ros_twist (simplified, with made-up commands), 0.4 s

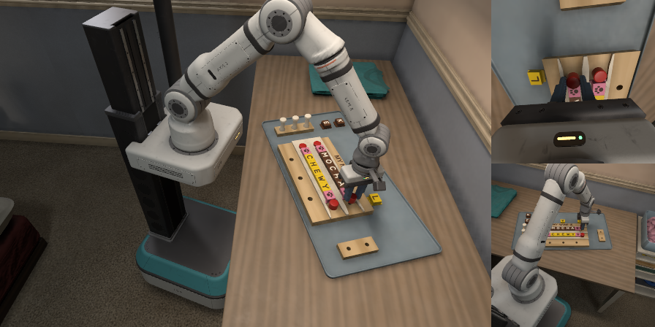R 600 -18 66, 0 0 -100, -83 -56 0, 26. Base. Camera 512 -708 826, -25 66 -71, 93 36 1

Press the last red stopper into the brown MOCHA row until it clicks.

twist: {linear: {x: 0.000, y: 0.001, z: -0.030}, angular: {x: 0.00, y: 0.00, z: 0.00}}
gripper: {position: 0.015}
cmd_vel: {linear: {x: 0.000, y: 0.000}, angular: {z: 0.000}}
